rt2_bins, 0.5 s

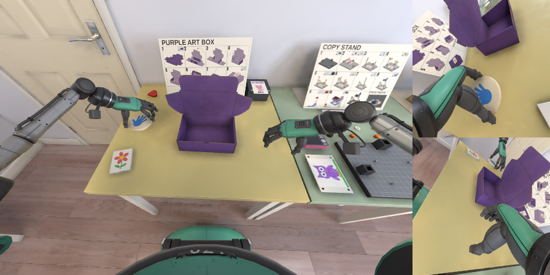R 418 -266 851, 0 2 -100, 36 93 2, 80, tips 15 -1 124, 21 94 125, 4 94 125, -12 95 122, -28 96 107. L 573 291 825, 7 -1 -100, -41 91 -4, 96, tips 15 17 121, 24 -97 127, 4 -100 126, -15 -127 112, -35 -118 91. Base. Head 0 45. Camera 138 0 1279, 61 0 -80, 0 -100 0

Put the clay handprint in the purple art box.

0 128 128 128 128 128 128 43 128 128 128 128 128 128 128 128 128 128 128 128 128 128 128 93 61 151 128 128 80 28 128 128 128 128 128 128 128 128 128 128 128 128 128 128 128 128 128 128 128 128
